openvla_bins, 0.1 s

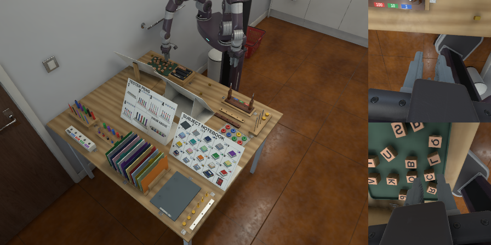R -139 -539 2209, 3 64 77, 30 -74 60, 25. L 341 -403 1813, 4 63 77, -70 -54 48, 23. Base. Camera 1420, -3 -64 -77

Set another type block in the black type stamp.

128 132 133 128 128 128 68 128 128 128 128 128 128 63 128 128 128
